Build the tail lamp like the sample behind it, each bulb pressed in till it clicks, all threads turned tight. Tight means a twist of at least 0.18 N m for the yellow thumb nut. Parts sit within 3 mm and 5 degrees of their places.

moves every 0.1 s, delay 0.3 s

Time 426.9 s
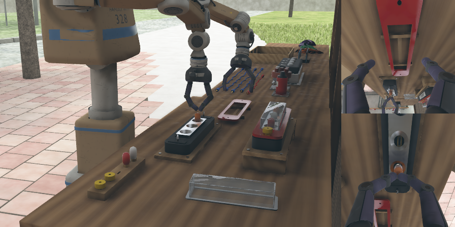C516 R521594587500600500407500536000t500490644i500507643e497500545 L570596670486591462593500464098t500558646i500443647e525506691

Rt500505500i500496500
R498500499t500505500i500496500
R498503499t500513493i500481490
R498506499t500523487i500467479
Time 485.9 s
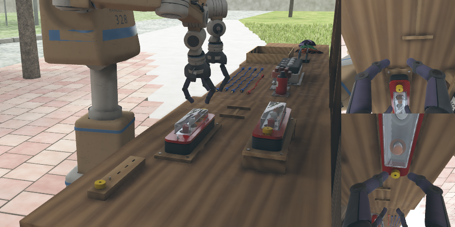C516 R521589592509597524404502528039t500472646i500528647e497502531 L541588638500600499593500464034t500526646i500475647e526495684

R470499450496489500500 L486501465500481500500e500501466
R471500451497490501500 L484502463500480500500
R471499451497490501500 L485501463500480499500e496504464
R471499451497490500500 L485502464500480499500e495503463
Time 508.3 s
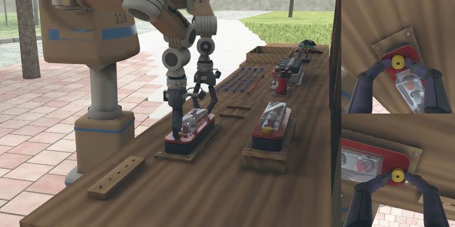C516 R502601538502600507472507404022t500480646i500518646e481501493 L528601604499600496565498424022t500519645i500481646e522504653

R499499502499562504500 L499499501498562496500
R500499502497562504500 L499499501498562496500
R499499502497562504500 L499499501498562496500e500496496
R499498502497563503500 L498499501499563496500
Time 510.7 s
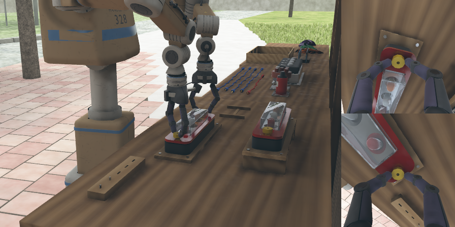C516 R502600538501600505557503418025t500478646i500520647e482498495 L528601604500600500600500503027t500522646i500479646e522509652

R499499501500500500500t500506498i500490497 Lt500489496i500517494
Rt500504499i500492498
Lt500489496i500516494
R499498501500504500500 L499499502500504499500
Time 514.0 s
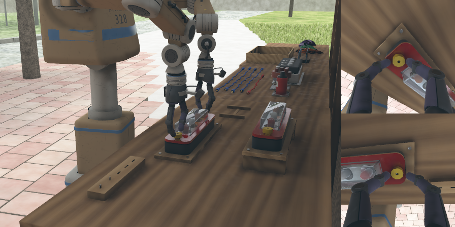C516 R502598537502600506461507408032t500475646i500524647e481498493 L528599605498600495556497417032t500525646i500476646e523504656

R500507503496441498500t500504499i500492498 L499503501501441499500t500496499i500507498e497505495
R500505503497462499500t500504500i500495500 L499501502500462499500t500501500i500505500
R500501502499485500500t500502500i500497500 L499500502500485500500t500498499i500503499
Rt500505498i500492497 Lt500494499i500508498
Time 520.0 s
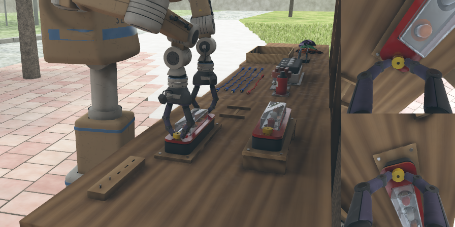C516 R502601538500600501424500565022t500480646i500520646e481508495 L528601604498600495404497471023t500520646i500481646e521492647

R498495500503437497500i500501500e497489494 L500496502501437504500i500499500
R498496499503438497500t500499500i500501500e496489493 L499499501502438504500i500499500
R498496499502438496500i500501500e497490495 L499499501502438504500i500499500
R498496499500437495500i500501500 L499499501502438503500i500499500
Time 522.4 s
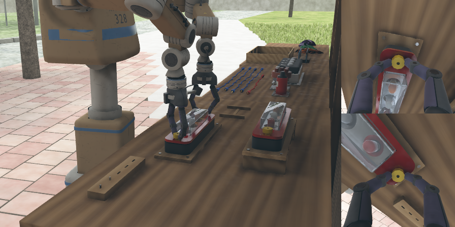C516 R502601538503600506534505406023t500479645i500519646e482500494 L528602604500600500597500477022t500520645i500481646e521507652

R500499501501555504500t500508498i500487496e499505499 L499498502496555498500
R500499501501555503500t500509497i500486495 L499499502496555498500
R500498501501554503500 L499499501497554497500
R500499502499554503500t500510497i500485495 L499499501498554497500
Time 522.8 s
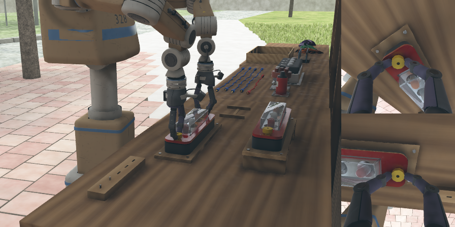C516 R502601538502600506458506409023t500480645i500519646e480503493 L528602604498600495553497415022t500520646i500481646e523502653

R500499502498554504500 L499499501499554496500
R500498502497555504500 L499499501498555496500e500498497
R499499502497551503500t500507498i500488496 L499499501498551497500t500492497i500511496
R499498502498533501500t500502500i500496499 L499498501499533498500t500497499i500504499
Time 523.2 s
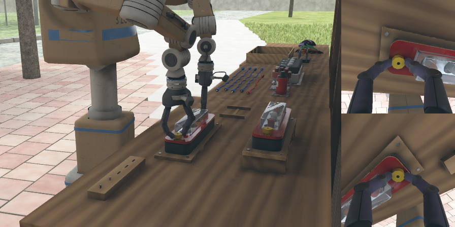C516 R502601538502600505406504465022t500480645i500519646e480506493 L528602604497600493478493403022t500520646i500482646e522497652

R499497501499510500500t500499500i500501500 L498496501500510499500t500501500i500499500
R499495501501481499500t500497500i500503500e501494500 L499493502500480501500t500503500i500497500
R498494501502458498500e499489496 L499490503500458503500t500503500i500498500
R498493500503448497500 L499492504501448504500
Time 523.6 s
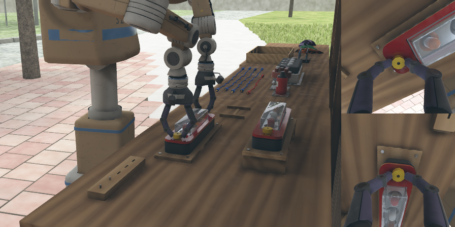C516 R502601538500600501405500531022t500480646i500520646e481508495 L528602604497600494422494438023t500521646i500481646e522495650

R498494499502447496500 L500496502501447504500i500498500
R498495498501445496500t500499500i500501500 L500499501502445504500t500501500
R499497500500445496500 L499499501502445503500
R499498501499445497500t500498500i500501500 L498500501503445502500i500499501
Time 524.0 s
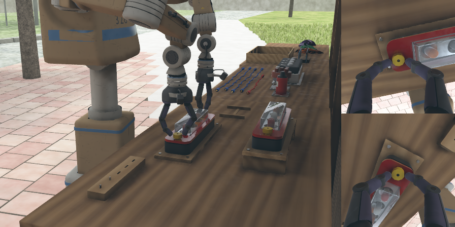C516 R502600538501600503400501494028t500478646i500522646e480505493 L528599605497600493450493414028t500523646i500479646e523496654

R499498501499445497500e504491504 L498501500503445502500
R499498501499446496500 L498501499504446501500
R499499501499446496500 L498500499504446500500
R499500501498446496500 L498501500504446500500
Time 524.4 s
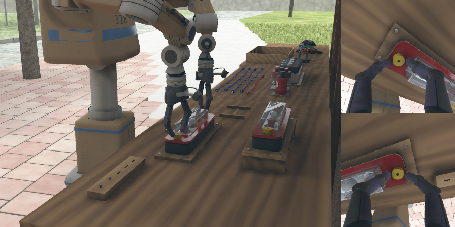C516 R502599537502600506441506419030t500476646i500523647e479502492 L528599605498600494536495407031t500524646i500477646e524502656

R499501502497446497500t500505500i500494500 L499503501503446500500t500494500i500506500e496509492
R500504503497447498500t500502500i500498499 L499504501502447500500t500489500
R500507503497450499500t500504499i500493498 L499504501501449500500t500495500i500506500e497505496
R500505503497466499500t500504500i500500501 L498503502500466500500t500498499i500504499e499500497
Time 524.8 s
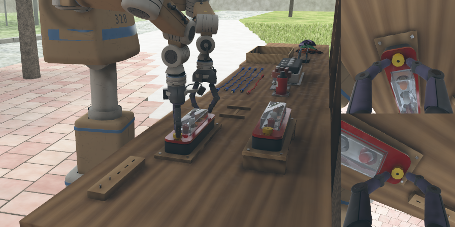C516 R502599537502600506516506401031t500475646i500523647e481499493 L528600604500600498592500460032t500524646i500476647e522507653

Rt500502500i500496500 Lt500495497i500510496
Rt500505498i500490497 Lt500490496i500515494
Rt500509497i500483494 L499499501500500500500t500488496i500516494
Lt500488496i500516494
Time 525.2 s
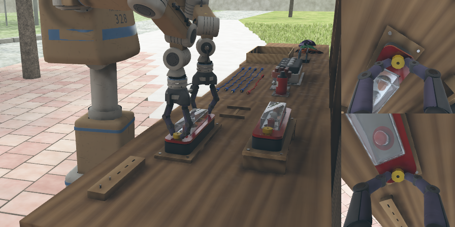C516 R502601538501600503573501432024t500479645i500520646e484499497 L528602604500600500597500524024t500520647i500480647e521509652

R498499501500500500500t500509497i500484494
hold
R499498501500503500500t500514495i500478491 L499498502500504500500t500484494i500522491
R498498501502520501500t500527487i500461477 L499498502500521500500t500471485i500539477
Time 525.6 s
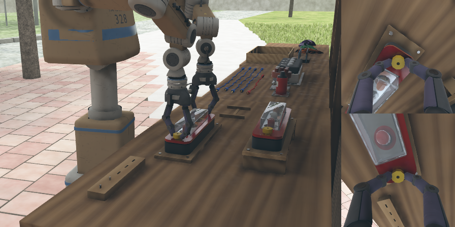C516 R502602538502600503574501433021t500480645i500519646e484499497 L528602604500600500597500526022t500520646i500482646e521509652

R498498500504539501500t500539475i500447457 L498498502499539500500t500459473i500553457
R498498500504550501500t500539474i500446455 L498498502499549500500t500459472i500554455
R498498501502552502500t500540473i500446454e496504495 L498497502498551500500t500459472i500554454
R498498501502552503500i500446455 L498497502497552500500
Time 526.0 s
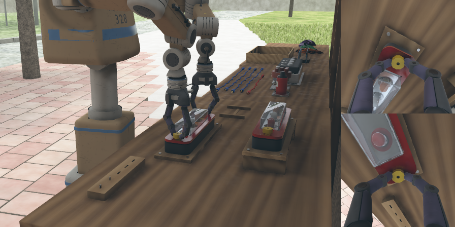C516 R502602538501600504560503420020t500482645i500518646e483499496 L528602604500600500600500507020t500518646i500482646e521508651

R498498501501551503500 L498497502496551500500
R498498501501552504500 L499497502495551499500
R498498501502551504500 L499497502495550499500
R498498501502552503500 L499497502496552498500
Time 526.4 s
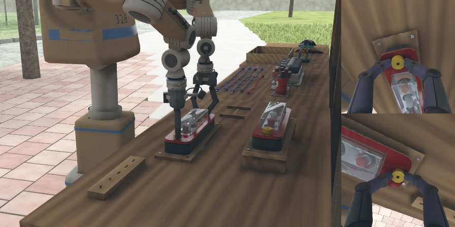C516 R502602538503600506491507401019t500482645i500517645e481502493 L528602604499600497579499438019t500518645i500482646e522504652

R499498501501551503500 L499497502498551497500e497484493
R499498502500552503500 L499497502498552496500
R499498502499552503500e504504505 L499497502498551496500i500554456e499495495
R499498502498553503500 L499497502498552497500e501500500
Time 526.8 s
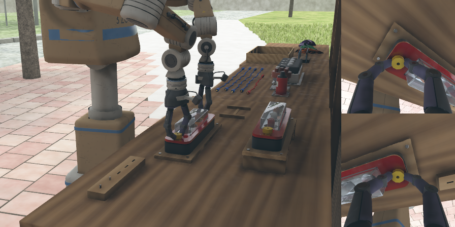C516 R502602538502600506426506433019t500482645i500517645e479505492 L528602604497600494517494402019t500518645i500483645e523500653

R499498502498550503500 L499497502498549497500
R499498502498532502500 L499497502498532498500
hold
hold
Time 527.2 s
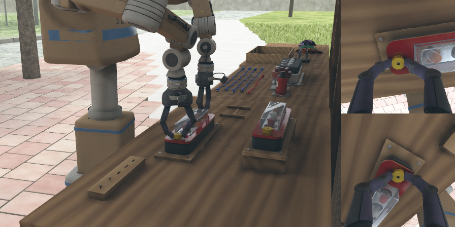C516 R502602538501600503400501499019t500482645i500518645e480507494 L528602604497600494448494415019t500518645i500483645e522496651

hold
R499497501t500522490i500467483 L499496502t500477489i500533483
R498495501t500499500i500499500 L499494503t500501500i500501500
R498486499t500498500i500502500 L499485504t500502500i500498500
R497476497t500500499i500500499e498481494 L500476506t500500499i500499500
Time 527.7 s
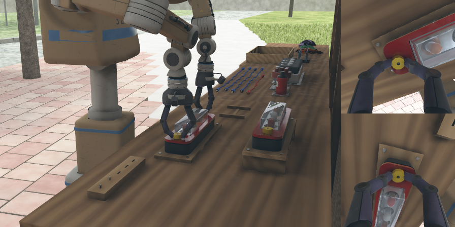C516 R502602538500600501401500517019t500482645i500518645e481508495 L528602604497600494433494426019t500518645i500483645e522495650

R491468493t500499499i500501499e496468491 L499468513500501500500t500501499i500498499e504478517
R485465489500501500500t500488501i500512501e490466486 L497465520t500511500i500488500e504477522
R479463483t500482501i500519501e483465481 L495463528t500518501i500482501e501486515
R475463481t500485501e478466480 L494463531i500484501e501471533
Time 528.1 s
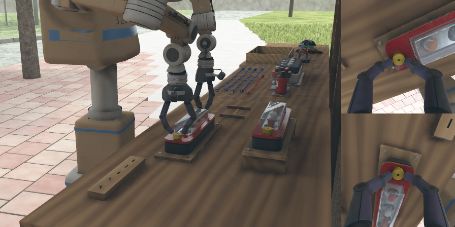C516 R502597537501600502402500518022t500480645i500519646e480505493 L528597606498600493433493426023t500520645i500481646e522491652

R477470484e479475484 L494470528
R483479489 L495479521i500495500
R491489495i500502500 L498489512
Rt500499500
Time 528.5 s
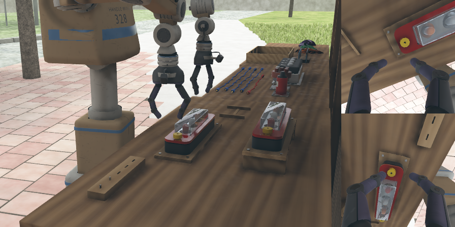C516 R494582531502600502402501519052t500465646i500533647e474490486 L527583615498600494432494427052t500536646i500467647e524480664

R500498501
hold
hold
hold
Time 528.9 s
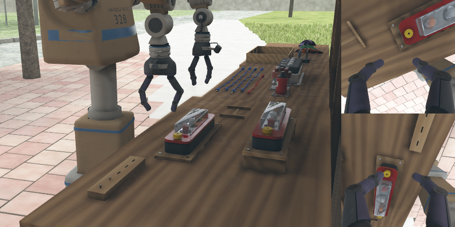C516 R490577527501600502402501519059t500462646i500537646e469486483 L526577621497600493432493427059t500538646i500462647e523475670

hold
R499499501
hold
hold
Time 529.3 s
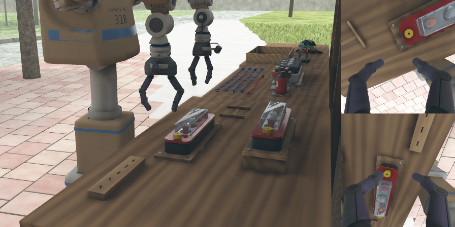C516 R490577527501600502402500519059t500462646i500538646e469486483 L526577621497600494432493427060t500538646i500462647e523475670

hold
hold
hold
hold
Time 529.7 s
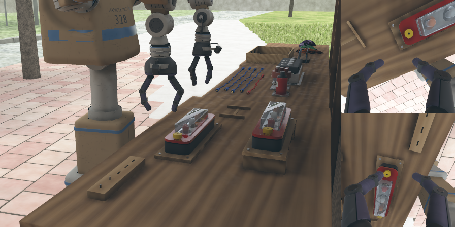C516 R490577527501600502402500519059t500462646i500538646e469486483 L526577621497600494432493427060t500538646i500462647e523475670

hold
hold
hold
hold
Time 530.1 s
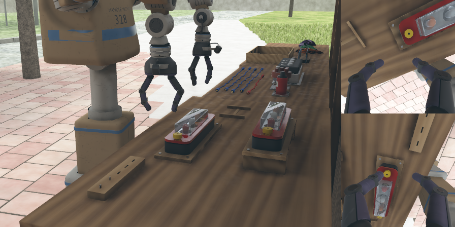C516 R490577527501600502402500519059t500462646i500538646e469486483 L526577621497600494432493427060t500538646i500462647e523475670

done
